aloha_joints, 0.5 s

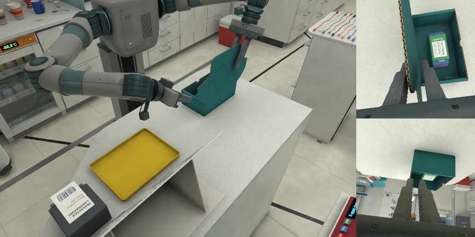R joints 92 49 -87 83 -42 69 -67, 665 -172 149, -5 80 -60, -100 -7 -1, 12. L joints 104 35 -88 89 113 -78 -31, 661 95 183, 4 -42 -91, -100 -7 -1, 25. Torso joints 636. Base. Camera 1212 -676 718, -57 48 -67, 66 75 -2
[1.807, 0.609, -1.541, 1.549, 1.977, -1.361, -0.547, 0.19, 1.597, 0.847, -1.513, 1.448, -0.736, 1.199, -1.175, 0.09, 0.636, 0.000, 0.000, 0.000]

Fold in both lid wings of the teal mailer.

[1.796, 0.587, -1.552, 1.559, 1.959, -1.329, -0.526, 0.00, 1.593, 0.711, -1.521, 1.297, -0.708, 1.195, -1.206, 0.09, 0.636, 0.000, 0.000, -0.001]
